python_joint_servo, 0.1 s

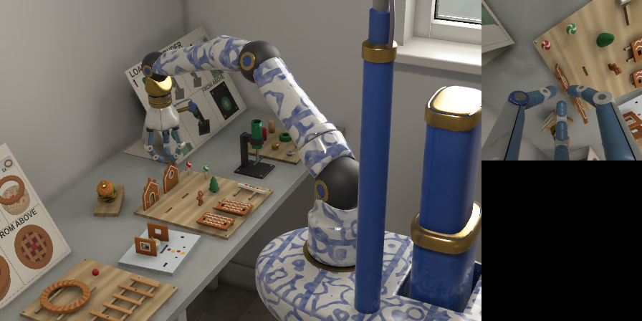R joints 30 52 27 62 -23 72 -126, 623 -174 98, -2 -1 -100, -51 86 0, 21, tips 0 -18 146, 16 9 146, -16 9 147. Torso joints 440. Base. Camera -475 1357 1085, 44 -76 -48, -88 -48 -4
arm.servo_j([0.531, 0.900, 0.473, 1.090, -0.401, 1.250, -2.190])
arm.gripper.move(0.021)
arm.move_thumb(0.000, -0.018, 0.146)
arm.move_index(0.016, 0.009, 0.146)
arm.move_middle(-0.016, 0.009, 0.147)
torso.move(0.440)
base.move(0.000, 0.000, 0.000)

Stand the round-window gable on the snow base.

arm.servo_j([0.539, 0.902, 0.467, 1.133, -0.404, 1.198, -2.175])
arm.move_thumb(0.000, -0.018, 0.147)
